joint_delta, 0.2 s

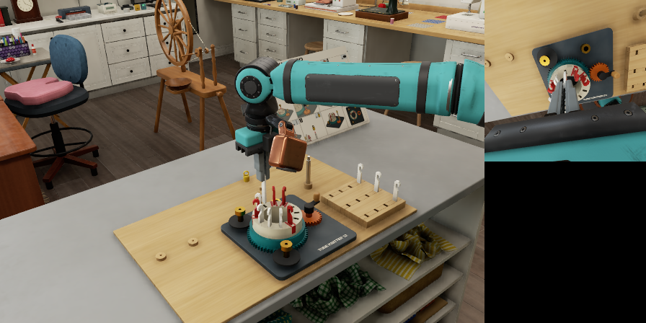R joints -26 0 92 0 87 -150, 604 260 167, 0 0 -100, -8 -100 0, 4. Camera -82 839 674, 71 -54 -46, -63 -78 -5

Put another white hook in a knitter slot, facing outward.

R500500502500498489496
